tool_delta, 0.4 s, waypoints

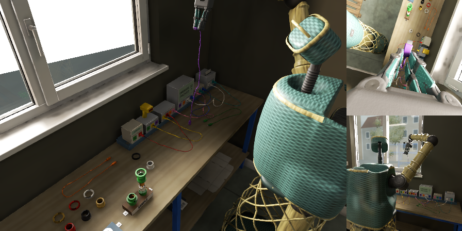R 135 397 1315, -18 94 -27, -82 1 58, 16. Camera 1162, 0 59 81, 100 -1 0

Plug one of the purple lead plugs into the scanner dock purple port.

R465537604488492536484
